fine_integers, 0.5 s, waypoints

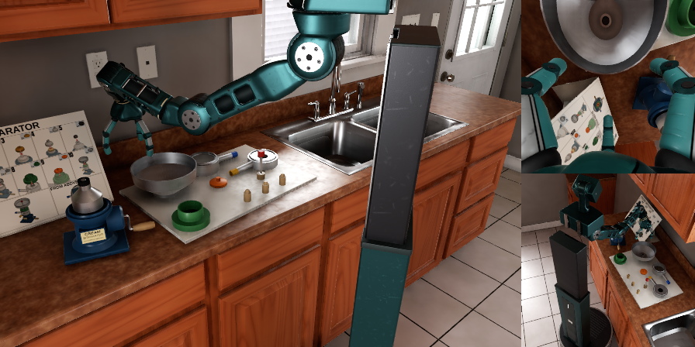R 654 -109 195, 0 0 -100, -21 98 0, 127, tips 0 -72 153, 62 36 152, -62 36 153. Base. Camera -73 959 752, 26 -85 -46, -96 -29 1
65391,-10910,19496,3284,-31215,-10,12698,0,-7172,15286,6215,3588,15246,-6225,3594,15258,0,0,0

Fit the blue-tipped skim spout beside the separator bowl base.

58304,-28933,15147,3556,-31171,-14,12741,0,-7197,15279,6245,3624,15237,-6254,3629,15250,-4,-1,1
